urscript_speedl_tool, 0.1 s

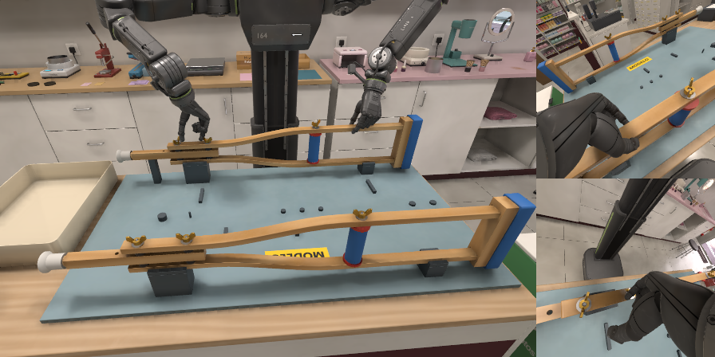R -226 378 787, -21 95 -22, 67 31 67, 32, tips 13 8 105, 11 68 105, 5 37 62, -8 34 55, -18 33 50. L 255 377 841, -35 92 19, 0 -20 98, 12, tips 13 -21 104, 13 -54 105, 6 -37 54, -9 -36 49, -18 -34 44. Base. Camera 551, -1 55 83, 100 1 0

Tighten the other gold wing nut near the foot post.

speedl(in_tool([-0.020, 0.073, -0.021, 0.00, 0.00, 0.00]), a=5) # right
rq_move(157) # right
set_thumb([0.000, 0.000, 0.000]) # right
set_index([0.000, 0.000, 0.000]) # right
set_middle([0.000, 0.000, 0.000]) # right
set_ring([0.000, 0.000, 0.000]) # right
set_little([0.000, 0.000, 0.000]) # right
speedl(in_tool([0.004, 0.003, 0.000, 0.00, 0.00, 0.00]), a=5) # left
rq_move(255) # left
set_thumb([0.009, -0.059, -0.030]) # left
set_index([0.008, 0.053, -0.021]) # left
set_middle([0.000, 0.000, 0.000]) # left
set_ring([0.000, 0.000, 0.000]) # left
set_little([0.000, 0.000, 0.000]) # left
set_base([0.000, 0.000, 0.00])
